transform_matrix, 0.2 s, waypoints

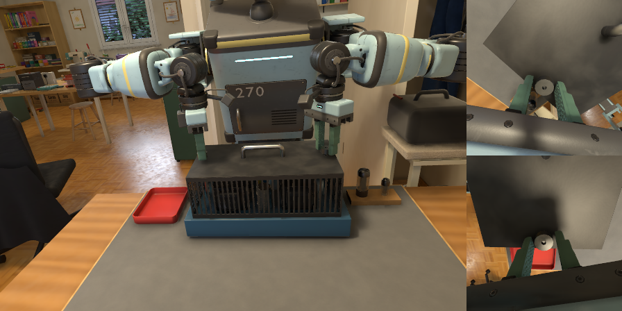R 410 -165 389, 0 0 -100, 97 25 0, 34. L 411 147 389, 0 0 -100, -83 -55 0, 34. Base. Camera 1102 20 691, -90 -14 -41, -11 99 -9
right matrix: -0.248 0.969 -0.002 0.410 0.969 0.248 0.000 -0.165 0.001 -0.002 -1.000 0.389; gripper: 0.034
left matrix: 0.555 -0.832 0.002 0.411 -0.832 -0.555 0.004 0.147 -0.002 -0.004 -1.000 0.389; gripper: 0.034
base: 0.000 0.000 0.000

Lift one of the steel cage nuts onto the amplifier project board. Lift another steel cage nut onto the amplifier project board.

right matrix: -0.251 0.968 -0.002 0.410 0.968 0.251 0.000 -0.166 0.000 -0.002 -1.000 0.389; gripper: 0.000
left matrix: 0.555 -0.832 0.002 0.412 -0.832 -0.555 0.004 0.147 -0.002 -0.004 -1.000 0.389; gripper: 0.000
base: 0.001 0.000 0.000
